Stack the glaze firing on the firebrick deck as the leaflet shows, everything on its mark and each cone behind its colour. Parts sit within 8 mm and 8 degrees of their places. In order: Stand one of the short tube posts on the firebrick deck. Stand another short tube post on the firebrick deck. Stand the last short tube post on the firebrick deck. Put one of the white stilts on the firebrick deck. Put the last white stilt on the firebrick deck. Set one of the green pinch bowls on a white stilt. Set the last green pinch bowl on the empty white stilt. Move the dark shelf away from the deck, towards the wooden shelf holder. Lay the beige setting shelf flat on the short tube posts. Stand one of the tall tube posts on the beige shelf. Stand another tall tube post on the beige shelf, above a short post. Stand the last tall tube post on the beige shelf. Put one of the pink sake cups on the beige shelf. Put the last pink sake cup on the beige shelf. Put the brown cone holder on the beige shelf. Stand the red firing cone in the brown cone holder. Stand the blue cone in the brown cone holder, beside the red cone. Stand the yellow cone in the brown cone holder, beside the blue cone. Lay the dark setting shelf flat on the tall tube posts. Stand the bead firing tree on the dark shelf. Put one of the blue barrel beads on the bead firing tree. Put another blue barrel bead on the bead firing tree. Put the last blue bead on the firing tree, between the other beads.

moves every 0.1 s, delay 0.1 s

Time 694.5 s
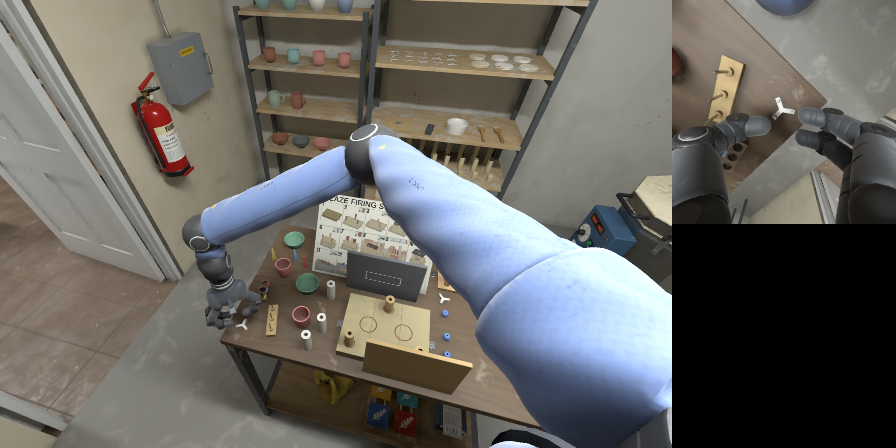C543 R423711370501600499409500459030t500473659i515526660m485525660e517575380

R498507500
hold
hold
hold
R502505500
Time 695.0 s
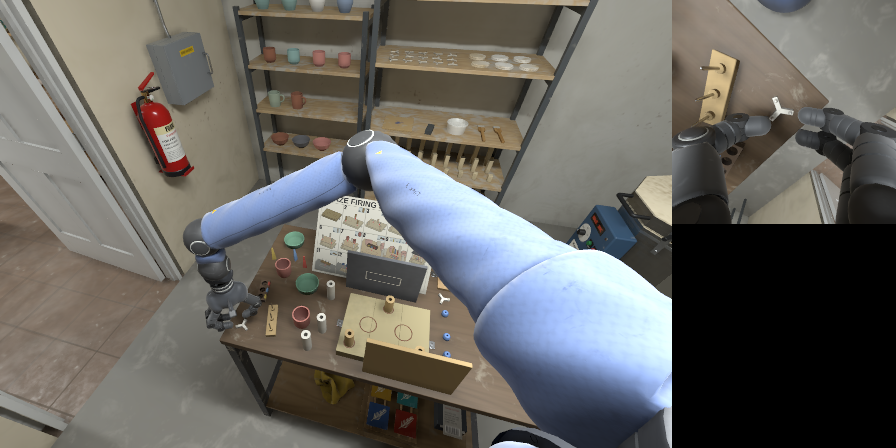C543 R422714371500600500409500459030t500473659i515526660m485525660e516578380

R505512501500499500500
R505516501
R503516501
R501513500
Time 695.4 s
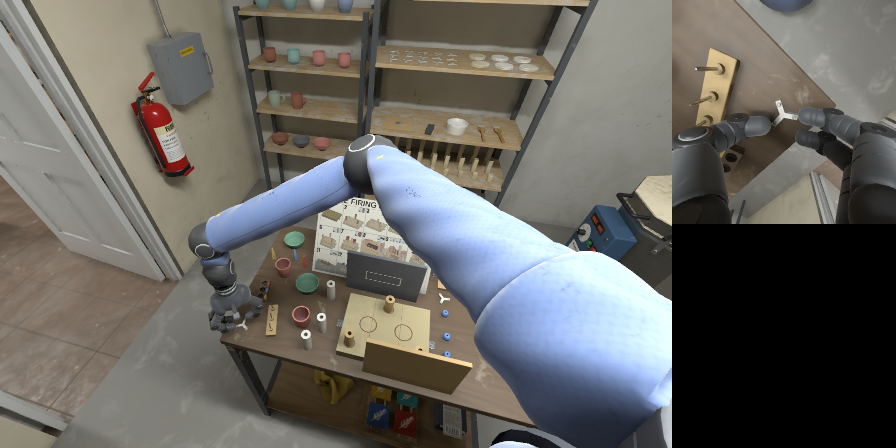C543 R424718372500600500409500458030t500473659i515526660m485525660e516581379

R500509498
R500504498
hold
hold
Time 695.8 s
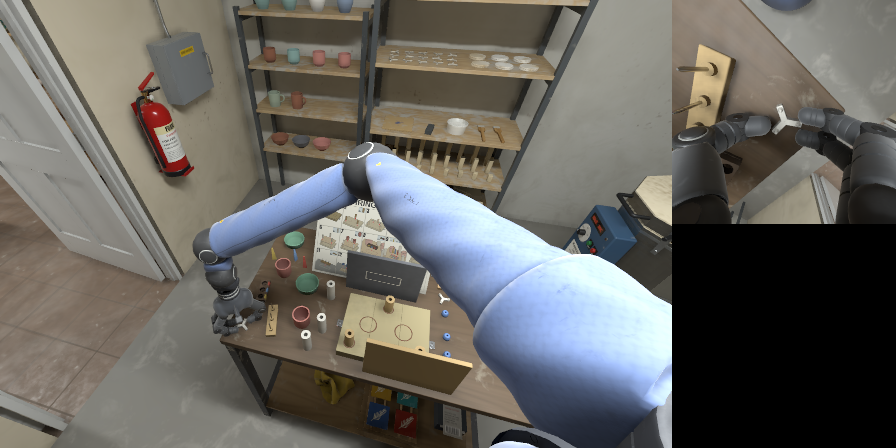C543 R424723372500600500409500458030t500473659i515526660m485525660e516584378

hold
R499499500e496497500
R499500501e495500499
R499501501e498502499
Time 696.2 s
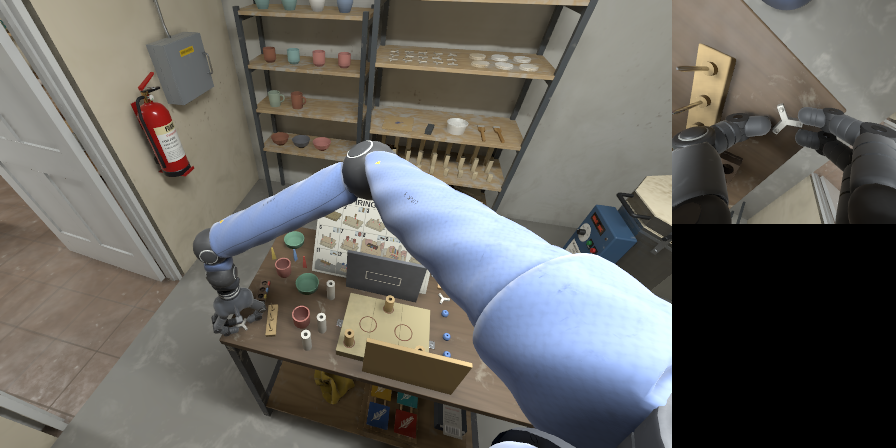C543 R424723372500600500409500458030t500473659i515526660m485525660e516583379

hold
R500501499501500500500
hold
R499501498
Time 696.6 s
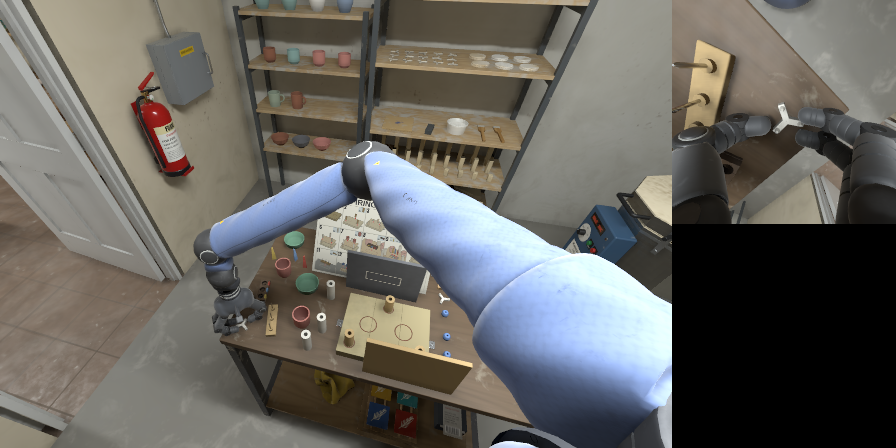C543 R424724372500600500409500458030t500473659i515526660m485525660e516583378

R499501498
hold
R500499499
hold
hold
R499499499
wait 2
Rt500505500i500495500m500495500
hold
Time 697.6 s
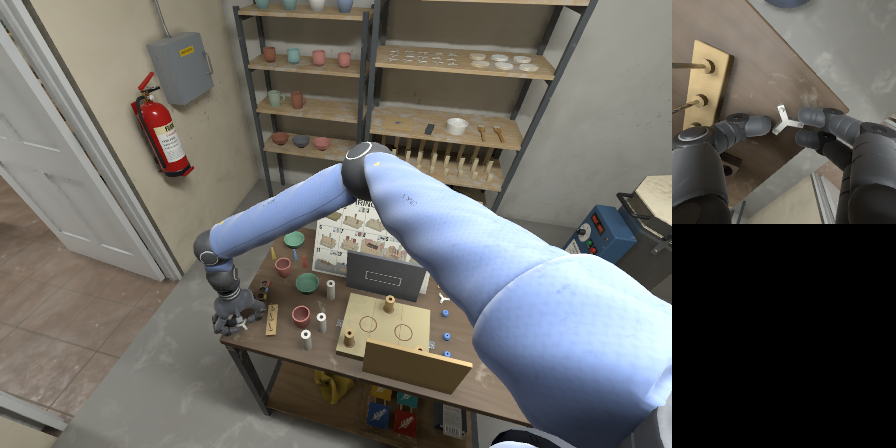C543 R424724372500600500409500458030t500473658i515525660m485525660e515583378

hold
Rt500503500i500495500m500495500
Ri500495500m500496500
Rt500503500m500495500
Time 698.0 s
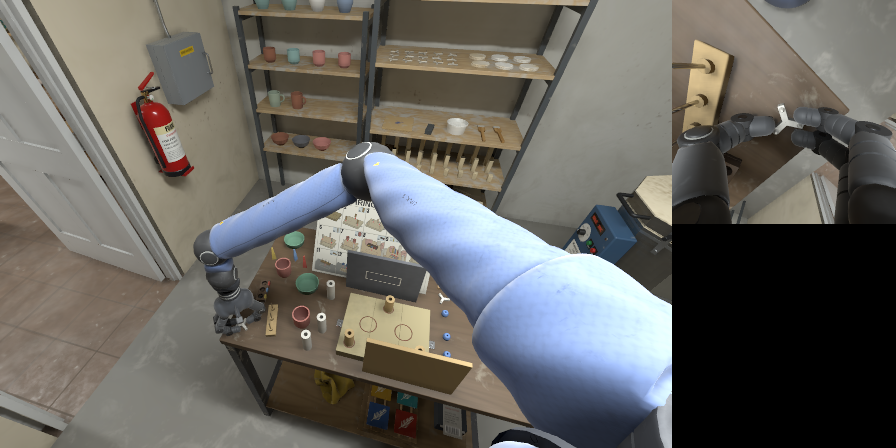C543 R424724372500600500409500458019t500478658i515520660m485519660e515583378

Rt500503500i500495500m500495500
Rt500504500i500495500
Rt500504500i500495500m500495500
Rt500504500i500495500m500495500
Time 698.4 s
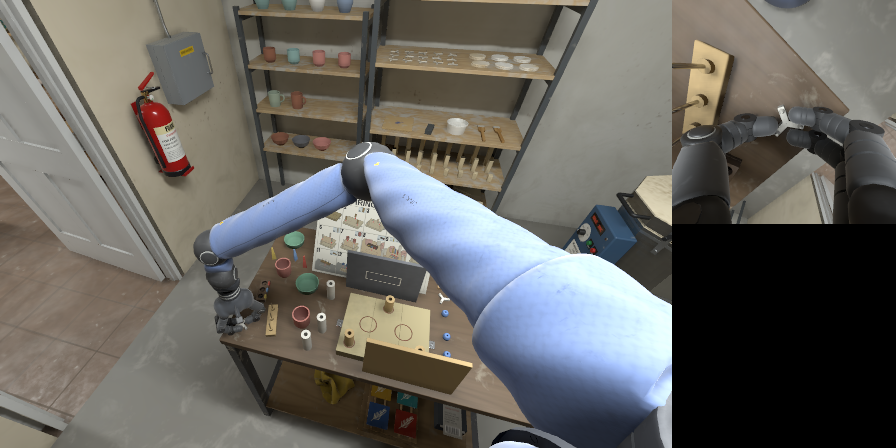C543 R424724372500600500409500458009t500482659i515514660m485514660e515583378

Rt500504500i500495500
Rt500504500i500495500m500495500
Rt500504500
Rt500501499i500499499m500500499
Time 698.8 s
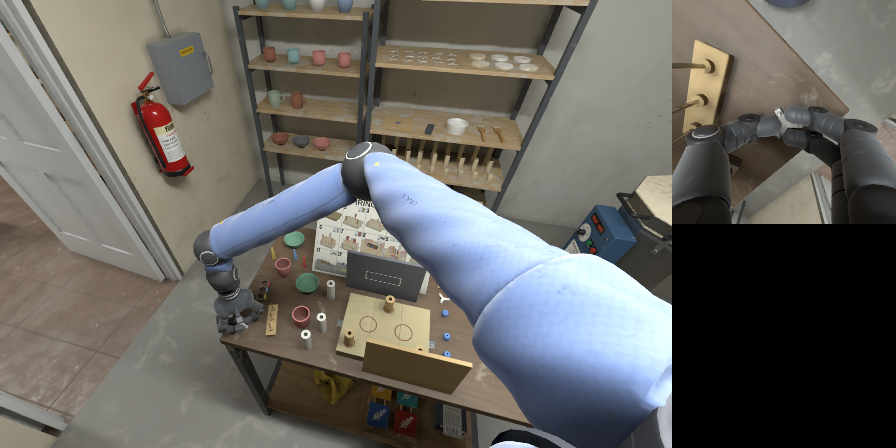C543 R424724372500600501409500458001t500485659i515509660m485509660e515583378

Rt500503497i500498498m500498498
Rt500505496i500496497m500496497
hold
Rt500506497i500495498
hold
Rm500495498
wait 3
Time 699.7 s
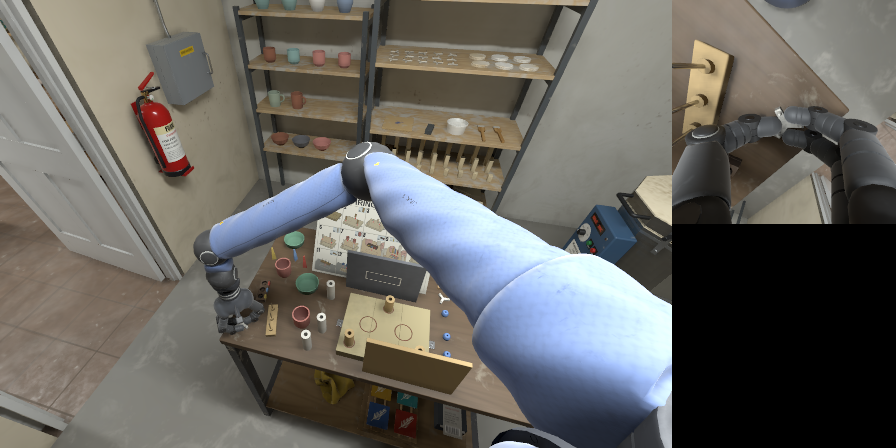C543 R424724372500600500409500458001t500486659i515509660m485509660e515583378

R500500499
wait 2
R500493499
R501486499500499500500
R506478499500496500500
R513474499500493500500
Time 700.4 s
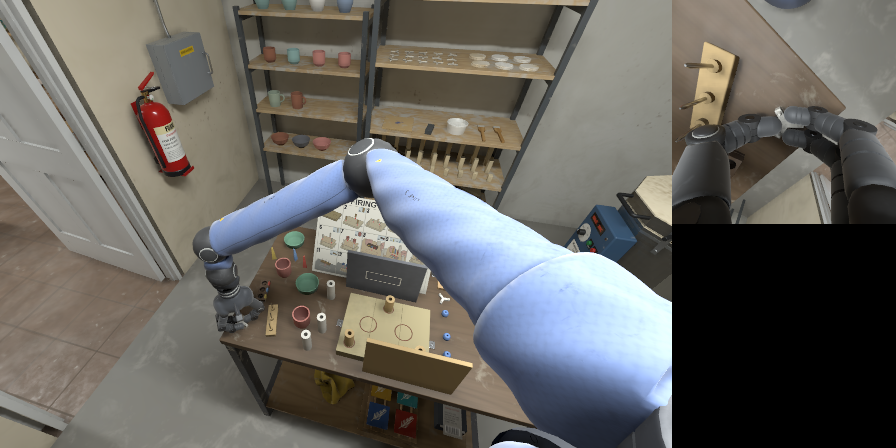C543 R425720372500600500410500457001t500486659i515509660m485509660e517582379

R520475500500488500500
R526479499500484499500e519478508
R530483500500483499500e523477508
R530486499499482499500e524480507
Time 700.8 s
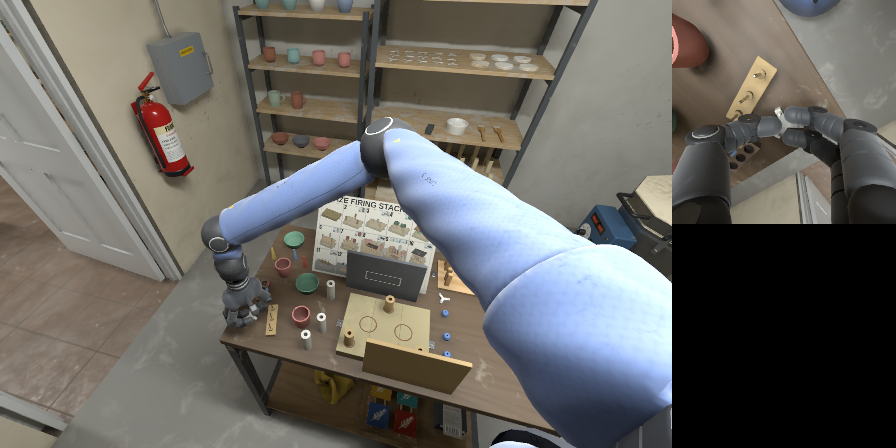C543 R434711372500600501420501441001t500486659i515509660m485509660e524573383

R531489499499482499500e525483506
R531491499500483500500e524484505
R531491500500482500500
R531493499500482499500
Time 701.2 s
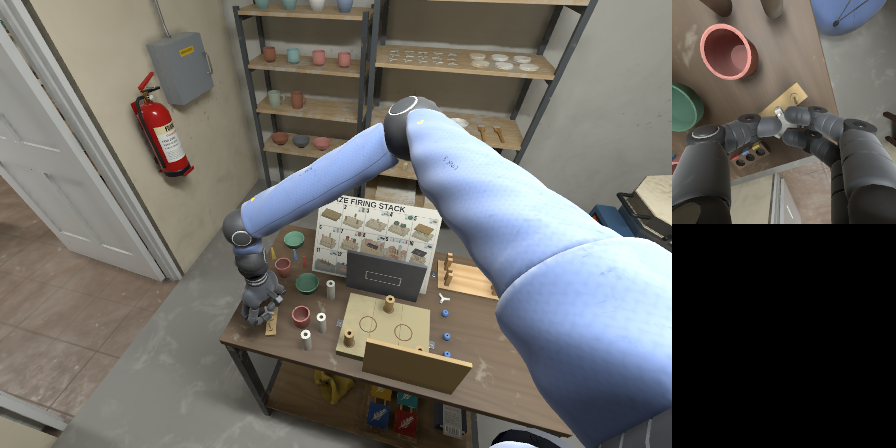C543 R448707372500600501438501421001t500486659i515509660m485509660e535564386

R531493499500483499500
R532493499500483499500
R531492499499483500500
R532493499499482499500e525486501
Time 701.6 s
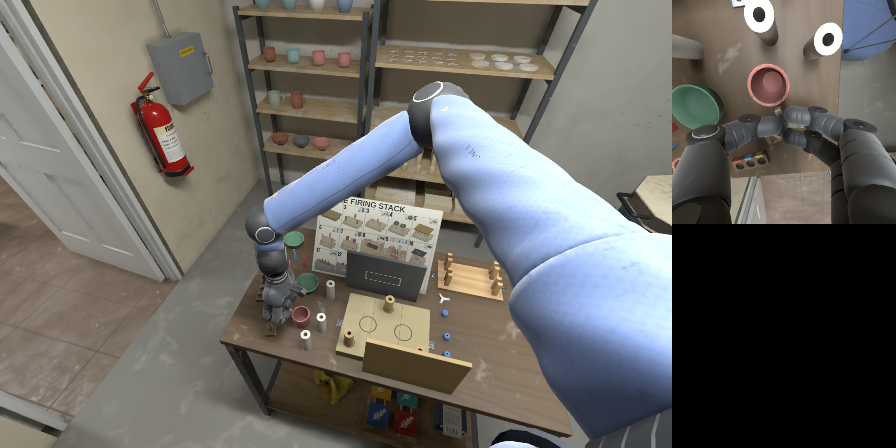C543 R462704372500600501461501408001t500486659i515509660m485509660e546558387

R532494499500482499500e523485501
R531493499500482500500
R532494498499482500500
R532494499500483499500e540507498
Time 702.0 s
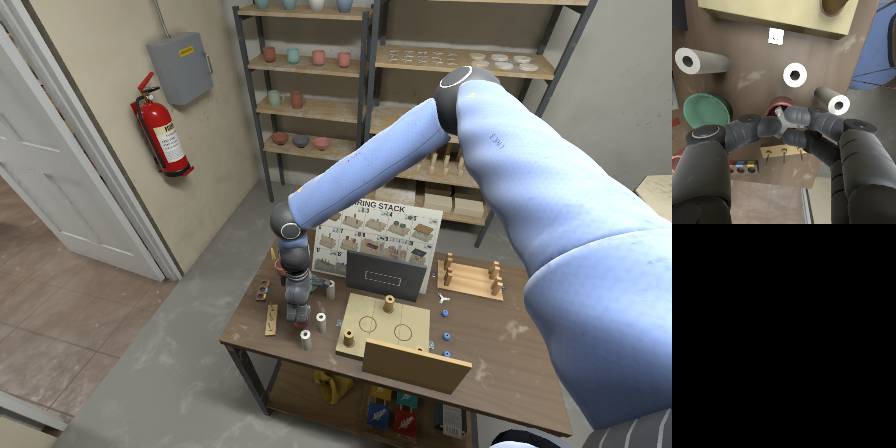C543 R476701372500600501487501401001t500486659i515509660m485509660e558551387

R532496500500483499500
R533498499500483499500
R532498499500482500500
R532499498500482499500e542512493
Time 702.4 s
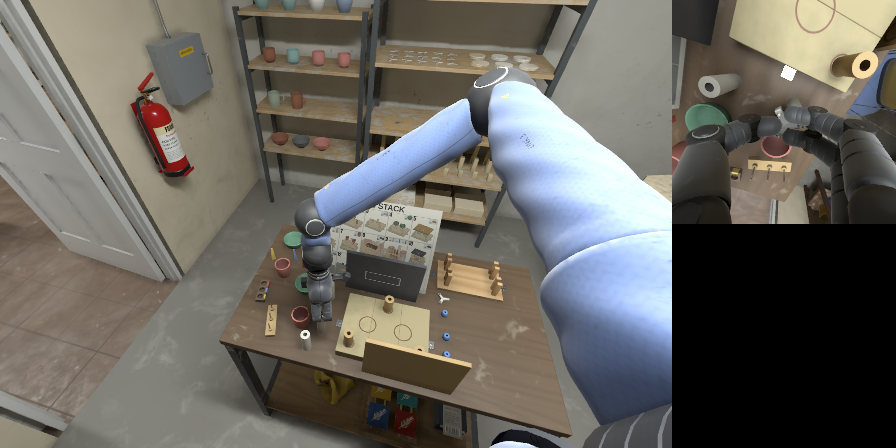C543 R489700372500600501513501401001t500486659i515509660m485509660e572551386

R533500498500483499500e541511493
R533502498500483499500
R532502497500482500500
R532503495499482500500i500494497e543514487
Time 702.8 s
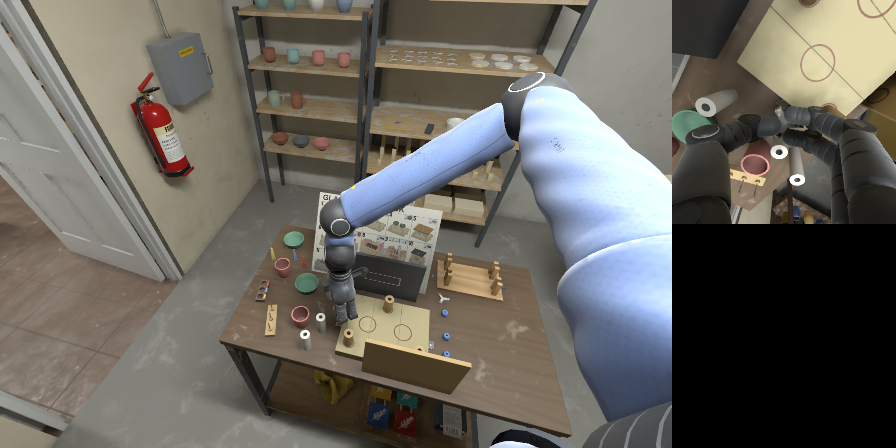C543 R504701372500600501539501408001t500486659i515509660m485509660e587553383

R531505494500483499500e541518487
R532509493500484499500e538518486
R526512493500485500500e532519486
R522517492500487500500e525519488
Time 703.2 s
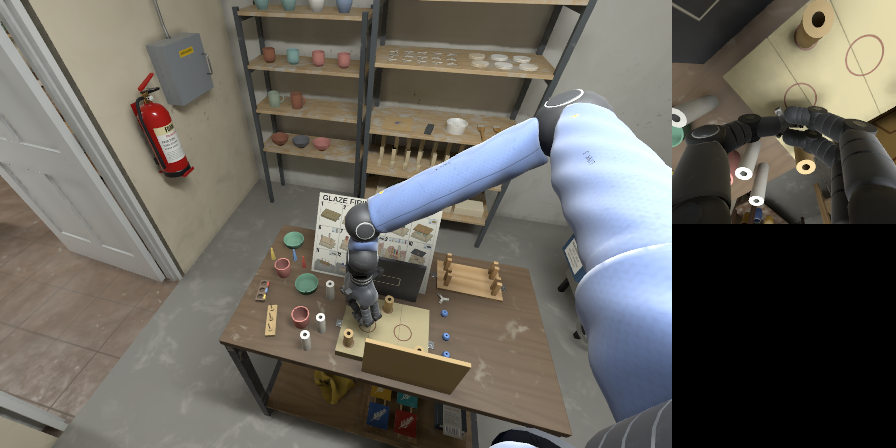C543 R517704369500600501561500421001t500486659i515509660m485509660e603558378

R513518494500492500500
R506516497501497500500
R501509498501499499500
hold
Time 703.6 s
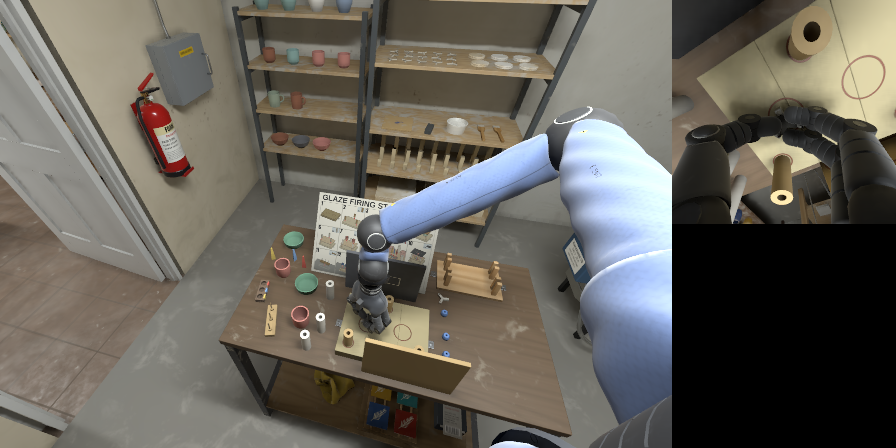C543 R522712368500600501569500428001t500486659i515509660m485509660e609564375

R499499499500500500500
hold
hold
hold
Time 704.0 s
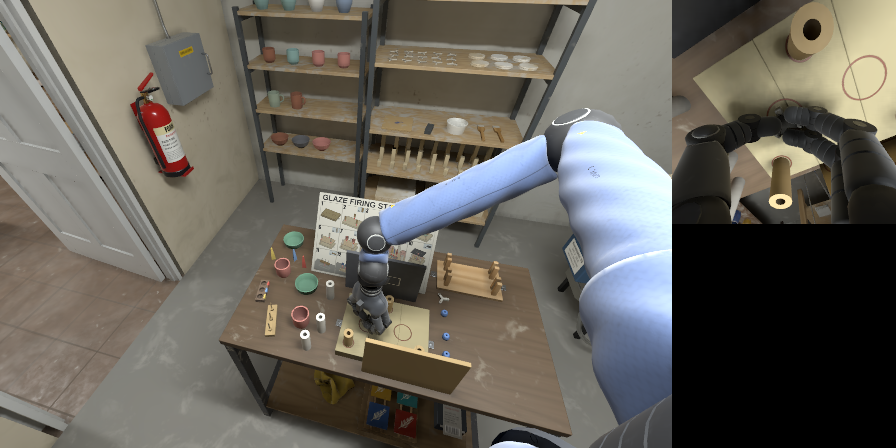C543 R522712368501600501570500428001t500486659i515509660m485509660e609565375

hold
hold
R498498499
hold
hold
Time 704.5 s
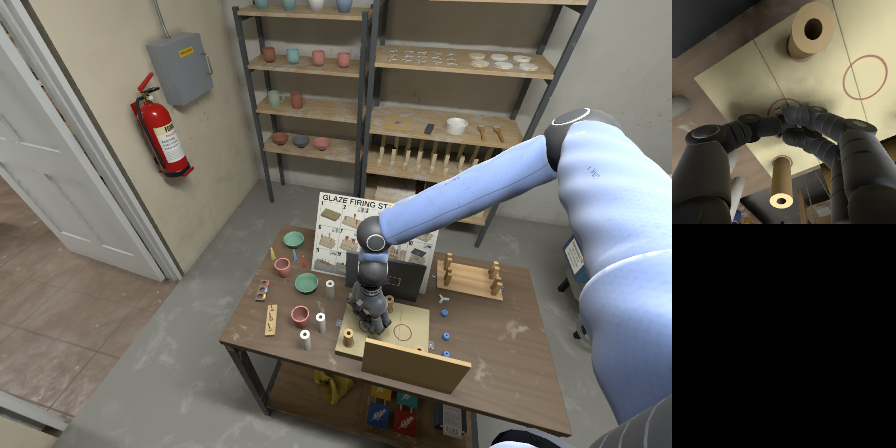C543 R522712368501600501569500428001t500486659i515509660m485509660e609565375

hold
R500500499
R502502499499500501500
R502503499498500501500
R501503499
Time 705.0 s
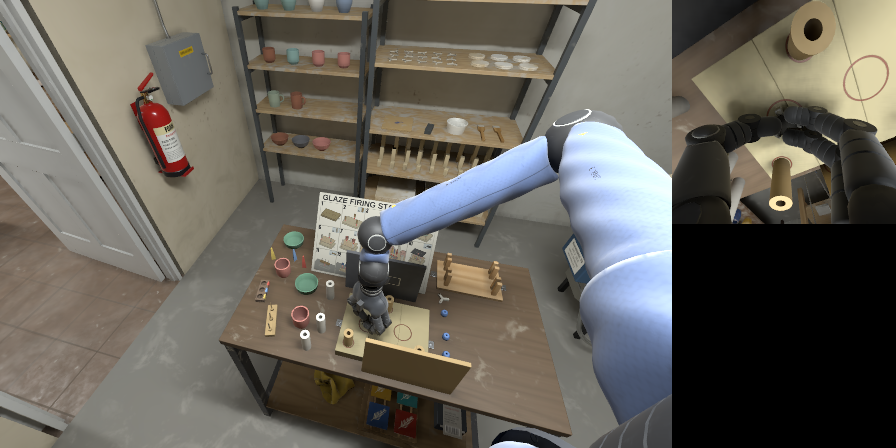C543 R523713368500600500569500428001t500486659i515509660m485509660e610565375

R500503498
R499503498
R499502499
R499501499
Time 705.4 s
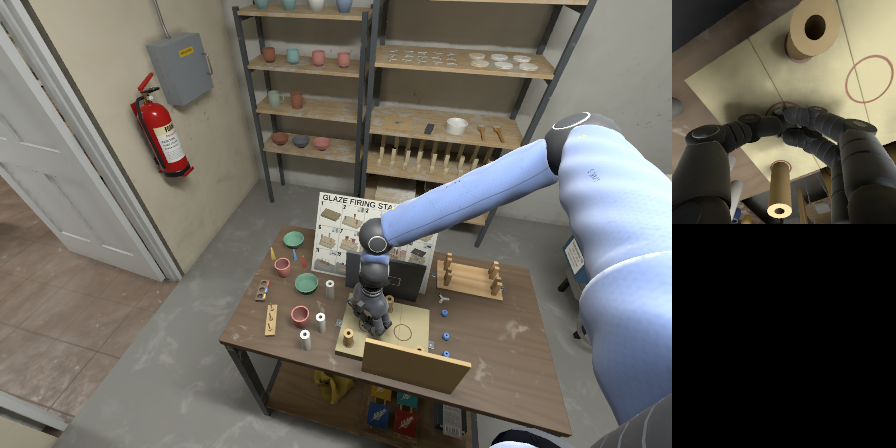C543 R523715368500600499570499428001t500486659i515509660m485509660e610567374

hold
R500501498
hold
R499501499
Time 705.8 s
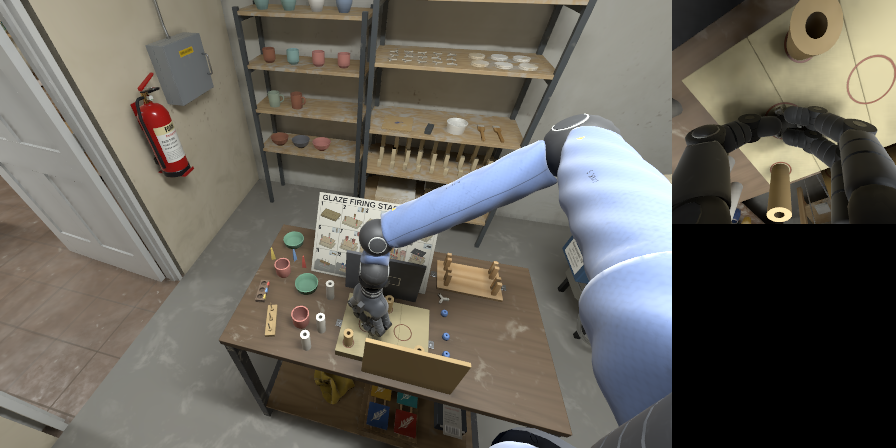C543 R523716368500600499569499428001t500486659i515509660m485509660e610567374

R499499499
hold
hold
hold
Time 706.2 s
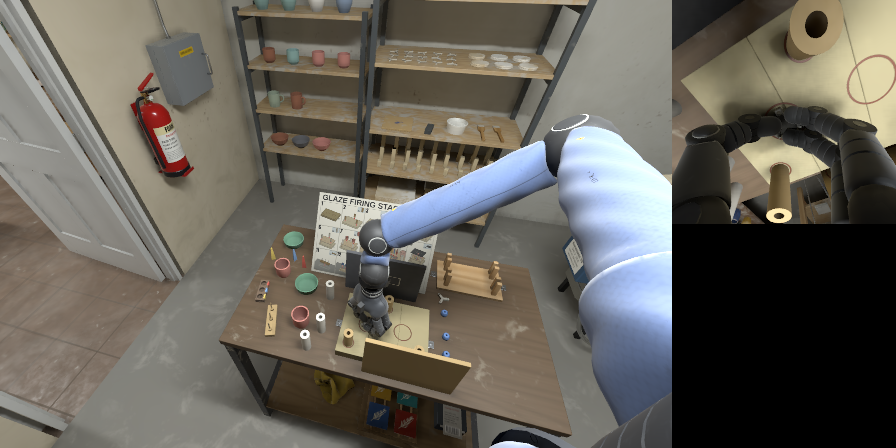C543 R523716368500600499569500428001t500486659i515509660m485509660e610568374

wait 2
Rt500504498i500496498m500497499
Rt500501499i500499499m500499499
Rt500499500i500501500m500501500
Rt500497500i500503500m500503500
Rt500496500i500504500m500504500
Rt500495500i500506500m500506500
Rt500486501i500514500m500514500
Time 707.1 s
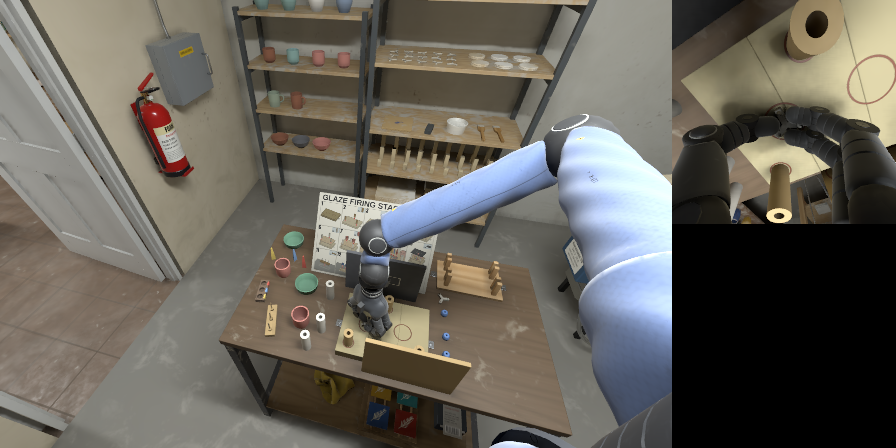C543 R523716368500600499569500428007t500483659i515512660m485512660e610568374

Rt500484500i500513500m500513500
Rt500485500i500510500
Rt500490500
R499499499
